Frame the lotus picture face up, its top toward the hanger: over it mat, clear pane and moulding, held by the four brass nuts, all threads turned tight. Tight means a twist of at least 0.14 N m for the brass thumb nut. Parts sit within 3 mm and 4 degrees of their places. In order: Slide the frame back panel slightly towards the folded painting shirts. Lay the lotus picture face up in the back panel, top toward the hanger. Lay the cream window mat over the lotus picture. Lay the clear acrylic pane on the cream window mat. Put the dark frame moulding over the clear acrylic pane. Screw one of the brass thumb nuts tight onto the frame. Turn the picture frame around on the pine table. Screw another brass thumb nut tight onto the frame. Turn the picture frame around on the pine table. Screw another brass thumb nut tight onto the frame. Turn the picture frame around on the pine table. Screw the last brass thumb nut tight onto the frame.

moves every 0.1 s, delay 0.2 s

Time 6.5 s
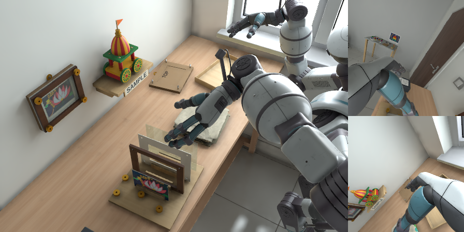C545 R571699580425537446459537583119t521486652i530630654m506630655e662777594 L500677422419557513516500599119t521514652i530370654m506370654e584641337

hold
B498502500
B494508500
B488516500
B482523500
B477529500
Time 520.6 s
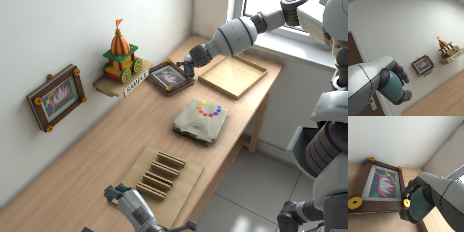C545 R518767590499600506486494599039t521528653i534587654m509588654e627670580 L459718381445564553547576456024t521465653i530420655m506420655e568664258

hold
R500492499t500496500i500505500m500504500
R501483498500498500500t500494500i500506500m500506500e506489503
R505472492499492500500m500505500e516482505
R510466486499484499500e527480506
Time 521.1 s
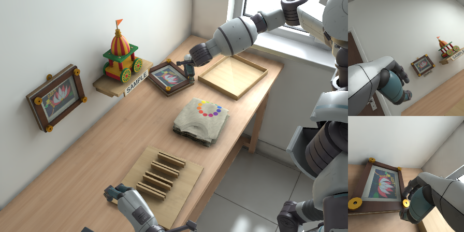C545 R518765590499600506486494599042t521527653i534589654m509590654e627670580 L459718381445564553547576456024t521465653i530420655m506420655e568664258

R514466478499476499500e538480506
R518471472498470499500e545482505
R520473469497467499500e548483503
R520475468497466498500e547486501
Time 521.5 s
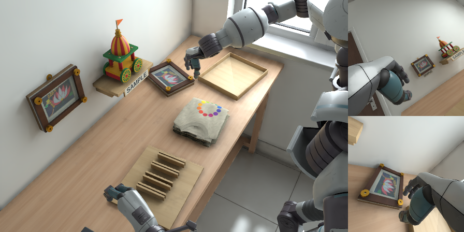C545 R522751582499600505460495592050t521523653i534593654m509593654e637662583 L459718381445564553547577456024t521465653i530420655m506420655e568664258

R519476469497466499500e544486499
R517478472497469499500
R513483479498476499500
R509489486498484499500
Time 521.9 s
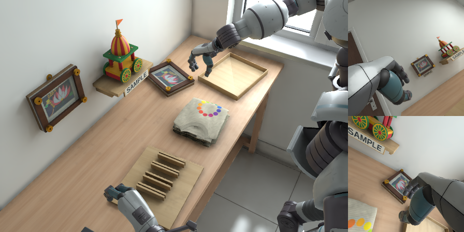C545 R530741569499600502422498562050t521522653i534593654m509593654e656656584 L459718381445564553547577456024t521465653i530420655m506420655e568664258

R504496493498492500500
R501499498
hold
hold
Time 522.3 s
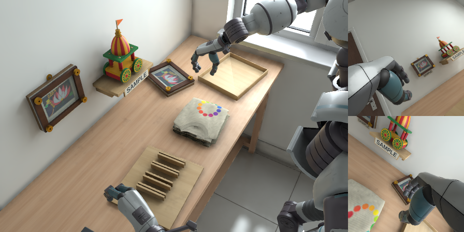C545 R534737564500600501411499545050t521522653i534593654m509593654e665653583 L459718381445564553547577456024t521465653i530420655m506420655e568664258

hold
hold
hold
hold
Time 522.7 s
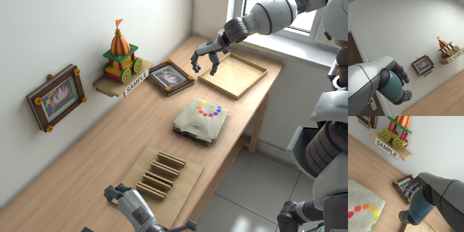C545 R534737564500600500411500546050t521522653i534593654m509593654e665653583 L459718381445564553547577456024t521465653i530420655m506420655e568664258

hold
hold
hold
hold
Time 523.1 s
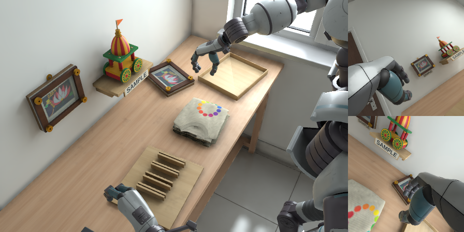C545 R533737564500600500411500546050t521522653i534593654m509593654e665653583 L459718381445564553547576456024t521465653i530420655m506420655e568664258

done
